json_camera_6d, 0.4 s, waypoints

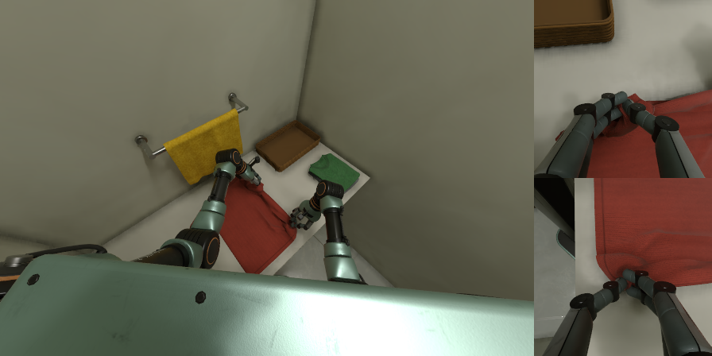R 125 201 767, -39 66 64, -64 -70 33, 0, tips 0 -3 145, 12 8 149, -12 12 144. L -45 11 848, 40 34 85, 50 69 -52, 0, tips 0 7 146, 12 -2 148, -12 -7 148. Base. Head 5 57. Camera 790, 0 -54 -84
{"right": {"position": [0.125, 0.201, 0.767], "rotation": [-0.667, 0.281, -0.690, -0.635, -0.698, 0.330], "gripper": 0.000, "thumb": [0.000, -0.003, 0.145], "index": [0.012, 0.008, 0.149], "middle": [-0.012, 0.012, 0.144]}, "left": {"position": [-0.045, 0.011, 0.848], "rotation": [0.767, -0.632, -0.111, 0.498, 0.695, -0.519], "gripper": 0.000, "thumb": [0.000, 0.007, 0.146], "index": [0.012, -0.002, 0.148], "middle": [-0.012, -0.007, 0.148]}, "base": [0.000, 0.000, 0.000], "head": [0.087, 0.995]}

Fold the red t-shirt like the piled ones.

{"right": {"position": [0.138, 0.194, 0.778], "rotation": [-0.691, 0.322, -0.647, -0.641, -0.686, 0.344], "gripper": 0.000, "thumb": [0.000, 0.011, 0.138], "index": [0.012, -0.011, 0.141], "middle": [-0.012, 0.010, 0.143]}, "left": {"position": [-0.012, -0.009, 0.873], "rotation": [0.802, -0.540, -0.254, 0.368, 0.782, -0.503], "gripper": 0.000, "thumb": [0.000, -0.009, 0.138], "index": [0.012, 0.011, 0.141], "middle": [-0.012, 0.007, 0.141]}, "base": [0.000, 0.000, 0.000], "head": [0.088, 0.995]}
